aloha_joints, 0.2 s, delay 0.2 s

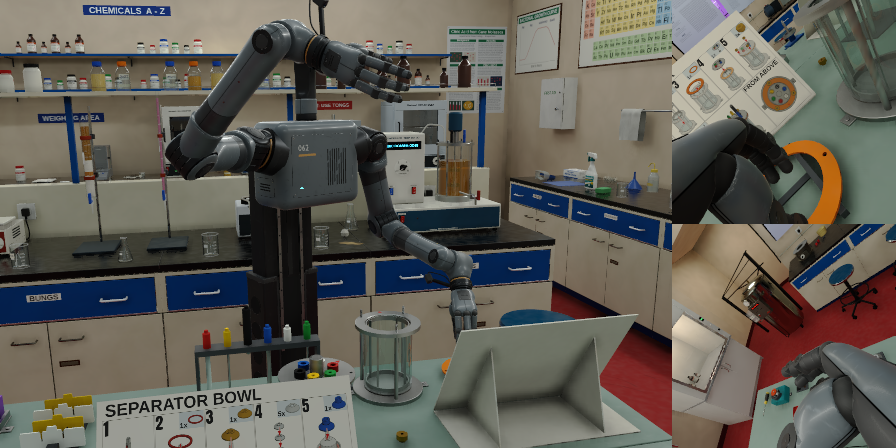R joints 61 70 -14 83 -89 66 -90, 645 -205 795, 35 91 -23, 84 -42 -35, 96, tips 17 -13 122, 29 106 123, 6 107 125, -18 107 121. L joints -13 22 -13 104 41 -47 -32, 458 223 85, 9 -8 -99, -80 59 -11, 42, tips 17 -17 123, 26 -76 124, 6 -76 124, -13 -40 67. Torso joints 829. Base. Camera 1495 -996 730, -78 59 -20, 61 79 -2
[-0.236, 0.385, -0.230, 1.815, 0.708, -0.817, -0.565, 0.44, 0.017, -0.017, 0.123, 0.026, -0.076, 0.124, 0.006, -0.076, 0.124, -0.013, -0.040, 0.067, 1.067, 1.227, -0.251, 1.454, -1.550, 1.147, -1.563, 1.00, 0.017, -0.013, 0.122, 0.029, 0.106, 0.123, 0.006, 0.107, 0.125, -0.018, 0.107, 0.121, 0.829, 0.000, 0.000, 0.000]

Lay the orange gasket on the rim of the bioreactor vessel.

[-0.179, 0.322, -0.232, 1.656, 0.557, -0.812, -0.470, 0.44, 0.017, -0.018, 0.123, 0.026, -0.076, 0.124, 0.006, -0.076, 0.124, -0.013, -0.040, 0.067, 1.063, 1.228, -0.249, 1.457, -1.549, 1.146, -1.562, 1.00, 0.017, -0.013, 0.122, 0.029, 0.106, 0.124, 0.006, 0.107, 0.125, -0.018, 0.107, 0.121, 0.829, 0.000, 0.000, 0.000]
